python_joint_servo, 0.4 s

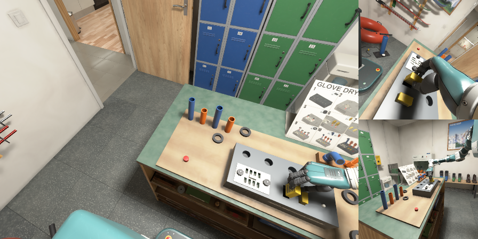R joints 26 61 -35 82 115 -82 -87, 434 -284 142, -10 22 -97, 1 98 22, 15, tips 15 32 124, 23 62 125, 6 61 125, -10 42 56, -22 42 51. Torso joints 877. Base. Camera 122 24 732, 56 25 -79, 40 -92 0
arm.servo_j([0.455, 1.061, -0.616, 1.428, 2.011, -1.423, -1.516])
arm.gripper.move(0.015)
arm.move_thumb(0.015, 0.032, 0.124)
arm.move_index(0.023, 0.062, 0.125)
arm.move_middle(0.006, 0.061, 0.125)
arm.move_ring(-0.010, 0.042, 0.056)
arm.move_little(-0.022, 0.042, 0.051)
torso.move(0.877)
base.move(0.000, 0.000, 0.000)

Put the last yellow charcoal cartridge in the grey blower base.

arm.servo_j([0.452, 1.056, -0.615, 1.419, 2.011, -1.427, -1.536])
arm.gripper.move(0.000)
arm.move_thumb(0.017, 0.053, 0.117)
arm.move_index(0.022, 0.052, 0.122)
arm.move_middle(0.006, 0.051, 0.120)
arm.move_ring(-0.011, 0.043, 0.055)
arm.move_little(-0.021, 0.041, 0.051)
